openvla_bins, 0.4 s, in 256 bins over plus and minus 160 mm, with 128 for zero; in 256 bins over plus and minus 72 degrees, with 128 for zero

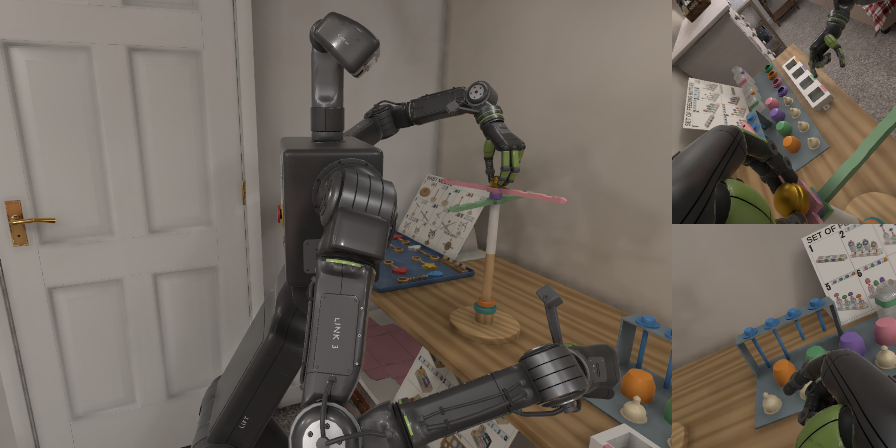R 390 222 748, 7 24 97, 100 -2 -7, 47, tips 15 4 125, 16 89 126, 6 43 74, -10 40 66, -21 39 60. L 395 -109 1091, 0 96 27, -36 -25 90, 23, tips 16 -28 124, 24 -67 125, 6 -66 125, -10 -43 56, -22 -42 51. Base. Camera 1383, 0 -96 -27

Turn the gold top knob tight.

128 128 128 128 128 128 124 128 128 128 128 128 128 128 128 128 128 128 128 128 128 128 128 128 128 128 199 148 21 127 129 128 128 128 128 128 128 128 128 128 127 128 128 128 128 128 128
